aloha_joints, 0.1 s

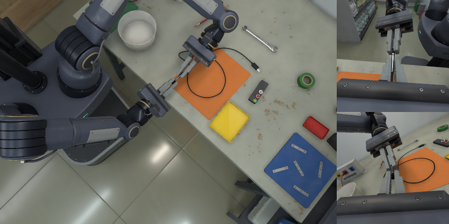R joints -49 70 1 89 116 46 47, 315 382 919, -13 97 -20, 93 5 -36, 7. L joints -85 -43 -124 85 2 93 56, 308 431 920, 11 -89 -45, -99 -13 1, 7. Torso joints 465. Camera 512 182 1760, -15 14 -98, 64 77 2
[-1.477, -0.745, -2.162, 1.483, 0.037, 1.625, 0.977, 0.06, -0.848, 1.214, 0.010, 1.554, 2.031, 0.809, 0.813, 0.06, 0.465]

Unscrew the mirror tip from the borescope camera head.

[-1.476, -0.747, -2.162, 1.479, 0.037, 1.629, 0.977, 0.00, -0.921, 1.208, -0.084, 1.560, 2.066, 0.845, 0.376, 0.00, 0.465]
